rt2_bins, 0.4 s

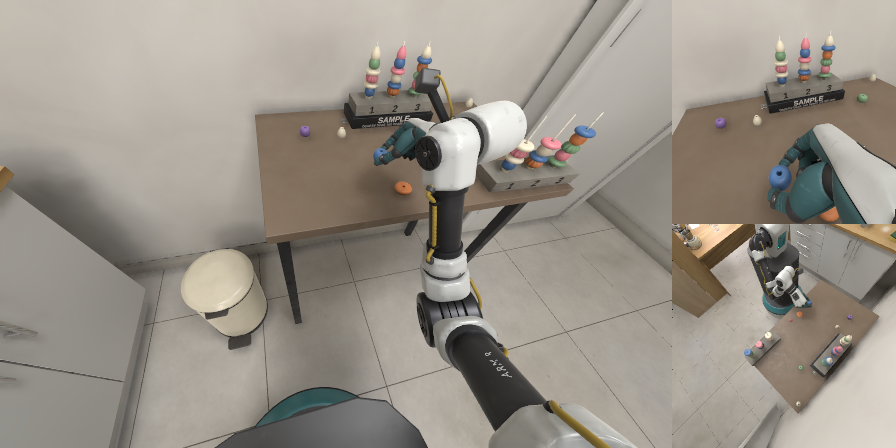R 607 -244 94, 33 53 -78, 85 -53 0, 14, tips 15 26 124, 15 67 126, 6 44 66, -10 42 59, -22 41 53. Base. Head -14 37. Camera 207 -24 409, 59 -19 -79, -24 -97 6

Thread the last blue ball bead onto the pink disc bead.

0 120 59 159 126 129 78 254 128 128 128 128 128 128 128 128 128 128 128 128 128 128 128 128 128 128 128 128
